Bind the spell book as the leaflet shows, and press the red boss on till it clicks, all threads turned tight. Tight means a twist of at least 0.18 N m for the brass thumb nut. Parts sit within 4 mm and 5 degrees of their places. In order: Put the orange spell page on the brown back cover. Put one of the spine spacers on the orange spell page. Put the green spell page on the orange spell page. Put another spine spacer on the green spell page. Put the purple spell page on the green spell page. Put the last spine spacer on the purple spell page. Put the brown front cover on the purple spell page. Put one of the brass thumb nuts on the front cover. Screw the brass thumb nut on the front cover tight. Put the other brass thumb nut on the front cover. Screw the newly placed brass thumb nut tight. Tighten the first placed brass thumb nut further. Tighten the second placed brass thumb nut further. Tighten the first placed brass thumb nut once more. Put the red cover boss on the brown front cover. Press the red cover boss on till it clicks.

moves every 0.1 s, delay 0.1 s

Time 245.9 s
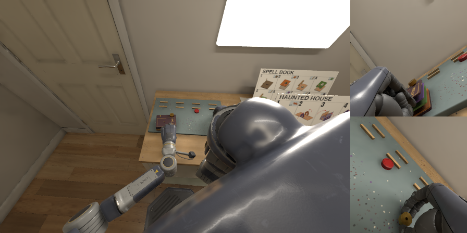C552 R569645361500600500482500598017t515531624i524564626m506562624r491541557l479541552e537631281 L499641342500573568500568427000t521456580i518453624m506457574r490460566l478461560e433620243 E459552

R500481499i498492498r499501499l500501499
R500476498m500495499
R500474498r499502499
R500475499
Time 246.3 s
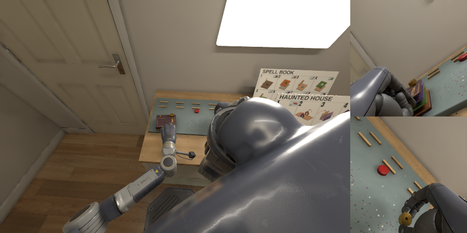C552 R569636361500600501482499598017t515531624i523564626m506562625r490542556l478542551e540630286 L499641342500573568500568427000t521456580i518453624m506457574r490460566l478461560e433620243 E459552

R500484499
R500494499
hold
hold
R491497499500492500500
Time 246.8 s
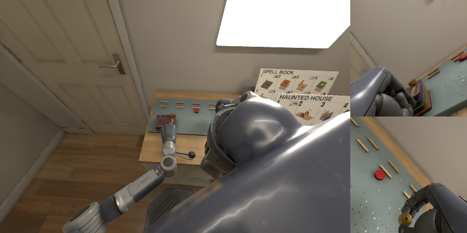C552 R569632361500600500482500598017t515531624i523564626m506562625r490543556l478542551e542630288 L499641342500573568500568427000t521456580i518453624m506457574r490460566l478461560e433620243 E459552

R482494499500483500500
R472494500500475500500
R465494500500470500500
R461495500500468500500
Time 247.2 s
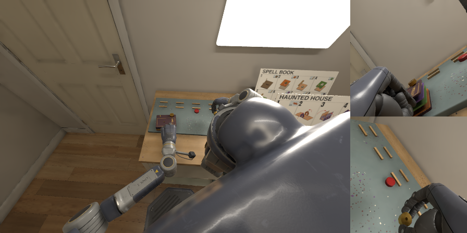C552 R560631361500600500455500589017t515531624i523564626m506562625r490543556l478542551e544629291 L499641342500573568500568427000t521456580i518453624m506457574r490460566l478461560e433620243 E459552

R460496500500467500500t502514496i499491497m500495498
R459497499500467500500
R459497499500468500500e506494514
R459498500500468501500e506493516
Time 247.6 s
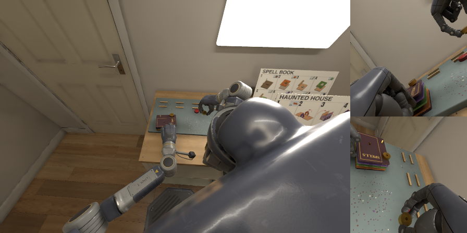C552 R542629362501600500418500557017t515531624i524563626m506562625r490543556l478542551e546627297 L499641342500573568500568427000t521456580i518453624m506457574r490460566l478461560e433620243 E459552

R459498500499468501500e508492518
R458499500500468500500e510490519
R458499500500468500500e510488521
R458499500500468501500e506487525
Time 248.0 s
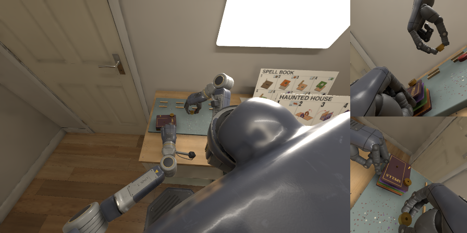C552 R524629363501600500401501510017t515531624i524563626m506562625r490543556l478542551e550622305 L499642342500573568500568427000t521456580i518453624m506457574r490460566l478461560e433620243 E459552

R458499500500468501500e505484528
R458500500500468501500e508479531
R459501499500468501500e508473534
R460502499500468501500e504469537
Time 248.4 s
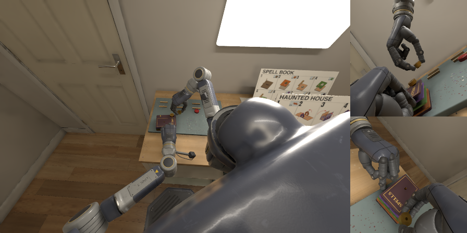C552 R505629364501600500408500462017t515531624i524563625m506562625r490543556l478542551e553613319 L499642342500573568500568427000t521456580i518453624m506457574r490460566l478461560e433620243 E459552

R460502500500468501500e496464539
R461503500500468501500e487461539
R463503499500469501500e480461536
R472503499501475501500e478469527
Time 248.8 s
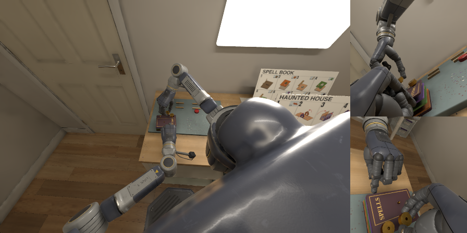C552 R488631365500600499437500422017t515531624i524563625m506562625r490543556l478542551e549597336 L499642342500573568500568427000t521456580i518453624m506457574r490460566l478461560e433620242 E459552

R481503500501482501500e480480516
R491501499500491501500t503514496
R498500498
hold
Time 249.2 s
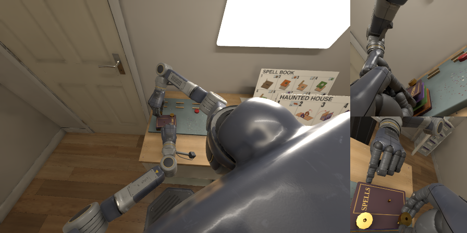C552 R481632365500600499456499410017t515531624i524563626m506562625r490543556l478542551e544592340 L499642342500573568500568427000t521456580i518453624m506457574r490460566l478461560e433620242 E459552

hold
R499500499501500499500
R499502500
R499502500 L500499500
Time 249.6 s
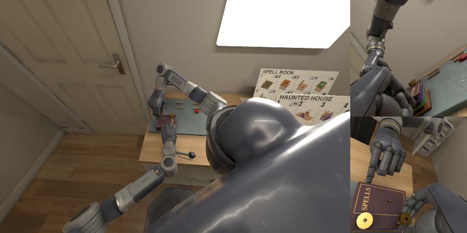C552 R481633365500600500456500410017t516531624i524563626m506562625r490543556l478542551e543592340 L499641342500573568500568427000t521456580i518453624m506457574r490460566l478461560e433620242 E459552

R500502499 L500499501
R500502498 L500499501
L500500501
R500501499
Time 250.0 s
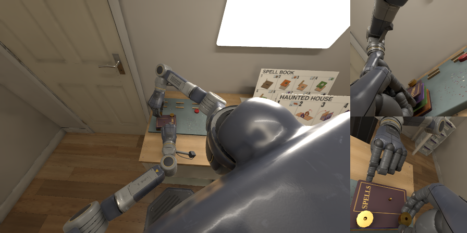C552 R481634365500600500456500410017t516531624i524563626m506562625r490543556l478542551e543592340 L499641342500573568500568427000t521456580i518453624m506457574r490460566l478461560e433620243 E459552

R500501499
R500501498
R500501498
R500502499
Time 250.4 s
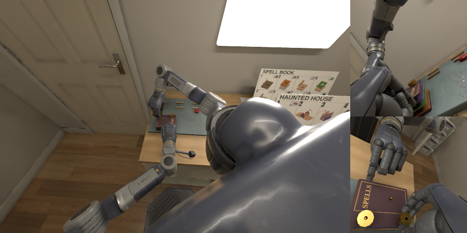C552 R481635365500600500456500410014t516532624i524562625m506561625r490543556l478542551e543592340 L499642343500573568500568427000t521456580i518453624m506457574r490460566l478461560e434620243 E459552

R500502499t502512497i498490497
R500503499
R500504499
L500499499
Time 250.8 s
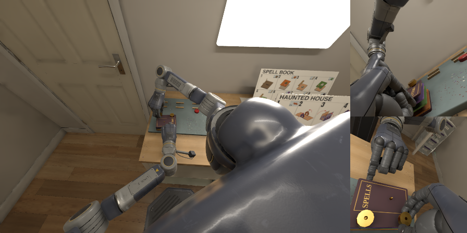C552 R481636365500600500456500410016t516531624i523563626m506561625r490543556l478542551e543593340 L499642343500573568500568427000t521456580i518453624m506457574r490460566l478461560e434620243 E459552

hold
hold
Rt501513496m500496498
R501499498t500513496i500493498m500496498
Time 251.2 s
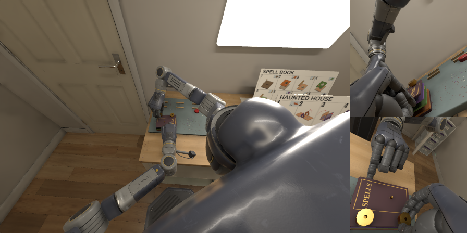C552 R481636365500600500456500410011t516534624i523560625m506559624r490543556l478542551e543593340 L499641343500573568500568427000t521456580i518453624m506457574r490460566l478461560e434620243 E459552

Rt500509498i500496499m500498499
R501499498t501502500i500499500m500499500
R502499499500506500500t501498500i499500500m500501500
R502499499500525500500
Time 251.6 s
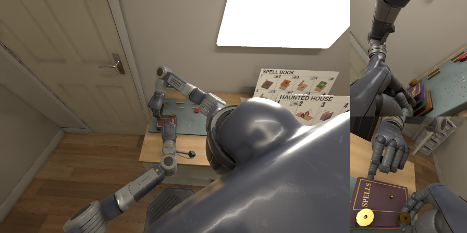C552 R481636365500600500455500411011t515534624i524562625m506559624r489543556l479542551e544594339 L499642343500573568500568427000t521456580i518453624m506457574r490460566l478461560e434620243 E459552

R502499499500542500500
R502499499501549500500e532527471
R502499499501550500500
R501499498500550501500t502502500i500498499
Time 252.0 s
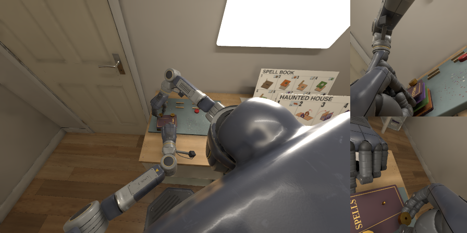C552 R482636365501600500412501453015t515531624i523563626m506561624r490543556l478542551e556605327 L499642343500573568500568427000t521456580i518453624m506457574r490460566l478461560e433620243 E459552

R501500497500550500500t502502500m500499500r500499503l501499502
R500500498500550500500r500499502l500499501e507525464
R500500498500550500500t500501500r500499503l500499503
R500499498500550500500
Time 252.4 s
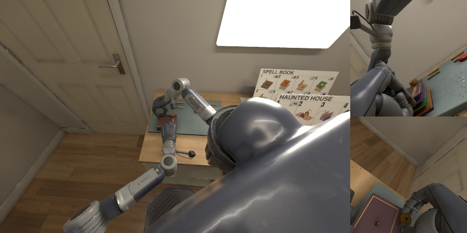C552 R482637365500600500404500527014t516532624i523562625m506561625r490542558l479541553e559617311 L499642343500573568500568427000t521456580i518453624m506457574r490460566l478461560e433620243 E459552

R500499498500550500500
R500500498500550500500r500500501
R500500497500550499500t501503499e478509495
R500500497500551499500
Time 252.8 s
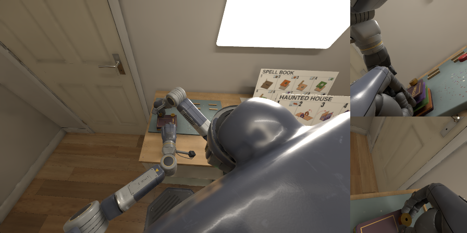C552 R482636365499600500448500586016t515531625i523562625m506562625r490542560l478540554e550624303 L499642343500573568500568427000t521456580i518453624m506457574r490460566l478461560e433620244 E459552

R499500498500551499500t501501500r500499501l501500501
R500501498500550499500t500501500i500499500m500498500r500499503l501499502e470493525
R499501497500544499500t499500500m500499500r500499503l501499503
R499501498500525499500i499500500r500500504l501499503
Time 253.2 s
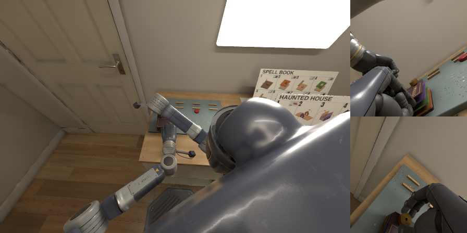C552 R482636365499600501521499598017t516531625i524562625m506563625r490540562l478540556e539622311 L499641343500573568500568427000t521456580i518453624m506457574r490460566l478461560e434620244 E459552

R499502498499508499500r500500503
R501501498l500500502
Rl500500501
Ri500499500r500500501
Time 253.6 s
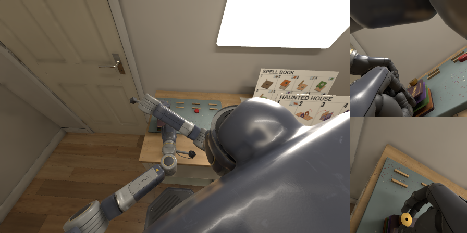C552 R482636365499600501535500594018t515530624i524564625m506563625r490540565l478539559e537621312 L499641343500573568500568427000t521456580i518453624m506457574r490460566l478461560e434620244 E459552

hold
hold
Rt500494500i499506500m500507500
Rt500492500i499508500m500509500
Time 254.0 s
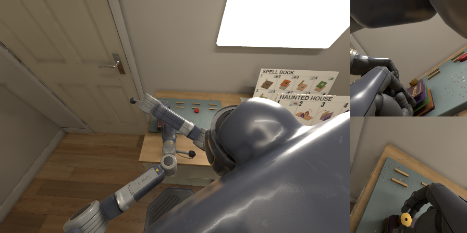C552 R482636364500600500534500594018t515530624i524564626m506563625r490540566l478539559e537621312 L499641343500573568500568427000t521456580i518453624m506457574r490460566l478461560e434620244 E459552

hold
hold
hold
hold
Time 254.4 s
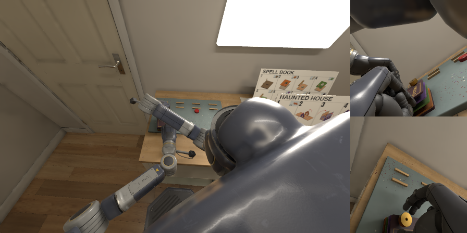C552 R482636364500600500534500594034t515522624i523572626m506572625r490540566l478539559e537621312 L499641343500573568500568427000t521456580i518453624m506457574r490460566l478461560e434620244 E459552

hold
R500499498
R501499497500492500500
R501499498500473499500
R501499499500457500500e529506480
R501499498500451500500
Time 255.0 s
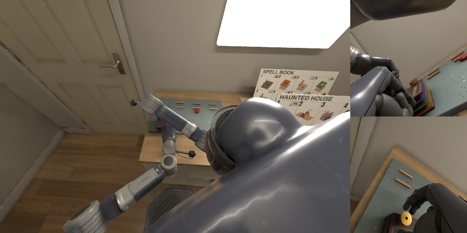C552 R482636364500600499508500600034t515522624i523572626m506572625r490540566l478539559e544623307 L499641343500573568500568427000t521456580i518453624m506457574r490460566l478461560e434620244 E459552

R501499498500450500500
R501499499500449501500e525496495
R501499500500449501500
R501499501500450500500
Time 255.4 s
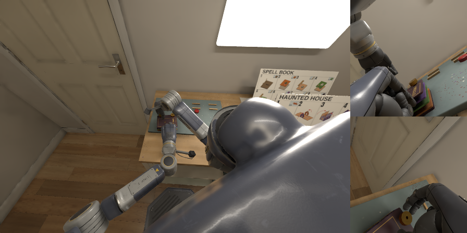C552 R482636364500600499437501578034t515522624i523572626m506572625r490540566l478539559e555622304 L499642343500573568500568427000t521456580i518453624m506457574r490460566l478461560e433620244 E459552

R501499500500450500500
R501499500500450501500
R500499500500450501500
R500499500500450500500
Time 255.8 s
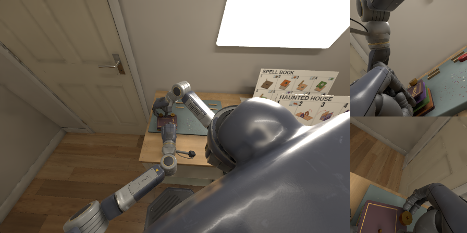C552 R483636364500600500401500513034t515522624i523572626m506572625r490540566l478539559e560612317 L499642343500573568500568427000t521456580i518453624m506457574r490460566l478461560e433620243 E459552

R499499500500450500500e489469540
R499498500500450501500
R499498499500450501500
R499499499500450500500
